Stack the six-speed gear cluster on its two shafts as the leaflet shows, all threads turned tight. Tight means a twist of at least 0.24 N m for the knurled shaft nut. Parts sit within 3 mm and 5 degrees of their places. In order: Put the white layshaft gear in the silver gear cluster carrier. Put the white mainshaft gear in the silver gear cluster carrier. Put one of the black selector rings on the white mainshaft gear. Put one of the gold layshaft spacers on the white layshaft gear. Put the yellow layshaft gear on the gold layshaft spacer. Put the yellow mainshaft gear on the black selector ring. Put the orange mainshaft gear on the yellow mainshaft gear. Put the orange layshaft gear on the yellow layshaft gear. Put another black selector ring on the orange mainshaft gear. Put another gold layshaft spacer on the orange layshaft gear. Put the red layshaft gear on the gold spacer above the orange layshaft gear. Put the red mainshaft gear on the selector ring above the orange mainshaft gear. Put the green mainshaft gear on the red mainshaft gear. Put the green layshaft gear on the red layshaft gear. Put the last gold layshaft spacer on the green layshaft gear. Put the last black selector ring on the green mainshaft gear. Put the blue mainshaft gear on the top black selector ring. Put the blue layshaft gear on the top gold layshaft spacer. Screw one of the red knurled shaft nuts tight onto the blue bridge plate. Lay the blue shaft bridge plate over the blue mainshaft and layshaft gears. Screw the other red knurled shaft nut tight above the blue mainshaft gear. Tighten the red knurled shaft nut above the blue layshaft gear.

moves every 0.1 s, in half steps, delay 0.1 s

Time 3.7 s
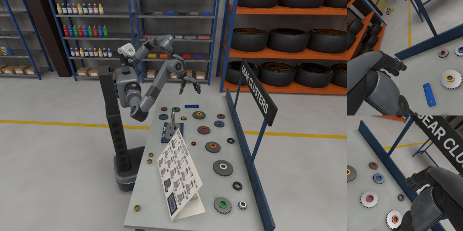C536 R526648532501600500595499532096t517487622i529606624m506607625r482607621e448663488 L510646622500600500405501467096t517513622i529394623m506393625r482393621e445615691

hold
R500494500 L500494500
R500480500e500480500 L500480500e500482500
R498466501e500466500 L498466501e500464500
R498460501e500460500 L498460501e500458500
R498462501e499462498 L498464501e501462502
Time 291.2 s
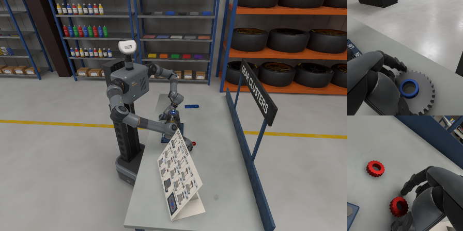C536 R523750498501600500596499473033t517513624i527580625m506544575r487540567e418665487 L479752601464591523546496589069t517511622i529396624m506457575r487460567e494693697

hold
R500500500t500504500i500495500 Lt500495500
Rt500504500i500495500 L501502502t500496500i500504500
Rt500504500 Lt500495500i500505500
Rt500504500i500496500 Lt500494500
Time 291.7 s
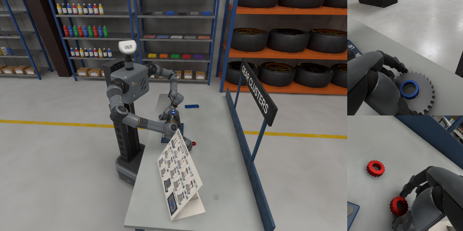C536 R523750498501600500596499473024t517518624i526572625m506544575r487540567e418665487 L479752601464591523546496588057t517503623i528404625m506457575r487460567e494693697

Rt500505500i500496500 Lt499494500i500501500
Rt500505500i500496500 Lt499490501i499509501
Rt500505500i500501500 Lt500475501i498524500m500500497r500500498
Rt501513497i499488497m500500499r500500499 Lt501461498i497539497r500500497
Rt503526492i498474491m500500497r500500497 L500504500t502458496i497540495m500500497
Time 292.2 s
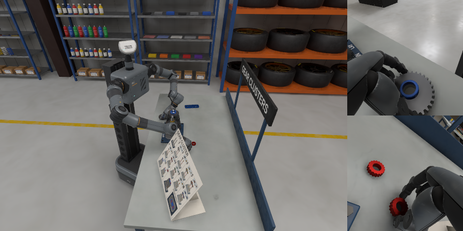C536 R523750498501600500596499473018t517522624i526571625m506544575r487540567e418665487 L479752602464591523546495588053t517501623i528407625m506456573r487460566e494693697

Rt504535486i497464483 L501506502t503457495i497540494m500500497r500500497
Rt505531489i498468486m500500497r500500497 L501508502t503457495m500500497r500500497
Rt506523493i498475491m500500497r500500497 Lm500500497r500500497
Rt508515496i499483494m500500497r500500497 L501510502m500500497r500500497
Rt508513497i499485496m500500497r500500497
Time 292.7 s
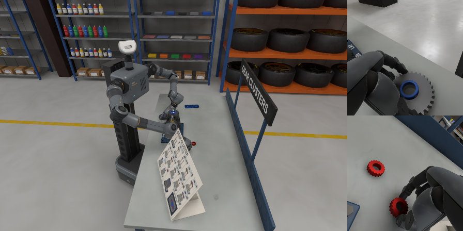C536 R523750498502600500596499473014t513525623i525568624m506544570r487540562e418665487 L478752601464591523546495589052t517500624i528408625m506456569r487460561e494693697

Rt506514497m500500497r500500497 Lm500500497r500499497
Rm500500497 L501512502
R502498499t502515496m500500497r500501498 L501508502
R502486499 L502494503m500499498r500499499
R502470499m500500497r500501499 L506474501
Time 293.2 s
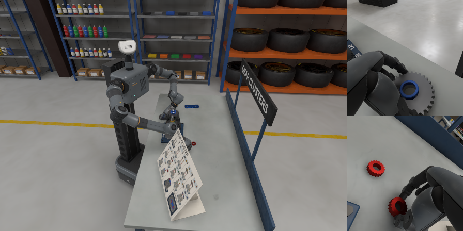C536 R523750498501600500596499473016t516524623i525568625m506544566r487541558e418665487 L478751601464590523546495589052t516500624i528408625m506456565r487459558e494693697

R501454502 L516444499497498499500
R498444501m500501498r500501499 L525420498497492499500t508458495r500499499
R492440503498502501500t504517496i499483494 L534410497500480500500
R487440506t504521494i498479492r500501499e482462495 L540412495501470502500
R479438512500504500500t505524493i498476491e478460496 L545416496501464502500
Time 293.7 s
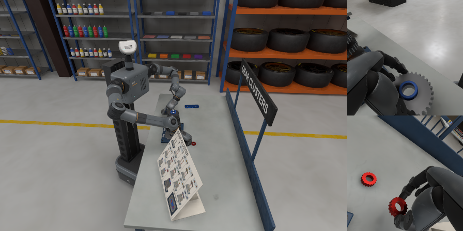C536 R522736498501600499596499472016t516524623i525567624m506545563r487542557e415658485 L485734601463591519536496593052t513500623i528408625m506455564r486457556e496685700

R469436515500506500500t505528491i498473489e467460493 L547420498500462500500
R460436519500506500500t506531489i498470487e460466493 L545422496500462500500
R453434524500506500500t506535487i497468485e456466496 L544420495500464500500t509458495
R449434524501506502500t507534487e453462498 L545422489500464500500
R449436524501504502500e452464501 L546426482501464502500
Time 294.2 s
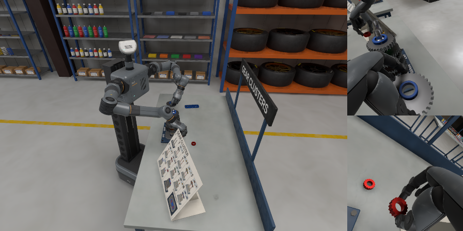C536 R512718503502600499594498467014t514525623i525567624m506545563r486542556e405647484 L498712599458591504502496600052t514500623i528408625m506455564r486457556e494670706

R448434520500506500500t509533487e449464503 L545428470500462500500
R448434513501506502500 L540434459500462500500
R449432503501506502500 L534442443500464500500
R451430494501506502500 L528452431500464500500
R455430482501506502500 L520464422500462500500
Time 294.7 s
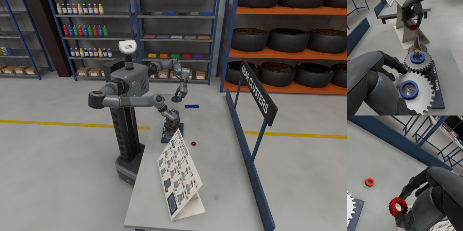C536 R498700507502600499592498462014t514526623i525567624m506545563r486542556e391638485 L509695587459591490467496594052t515500624i528408625m506455564r486457556e499664703

R460430472500506500500 L514476416500462500500
R466434463500504500500 L507486413499462498500
R470440458501504502500 L503492411499462498500
R476446456501504502500t510533487i497467484 L500496413499466498500
R480452458500504500500 L500498416499470498500
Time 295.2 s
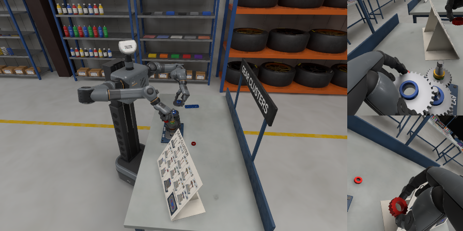C536 R488682498502600500590498457014t514526623i525567624m506545563r486542556e376633489 L512690563465591476436495577052t516500624i528408625m506455564r486457556e512669685

R484462465 L500498431500480500500
R489472473 L497498449500490500500
R494484487 L498498472
R496494498498502501500 Lt508458495i496540494
L499498503499500498500
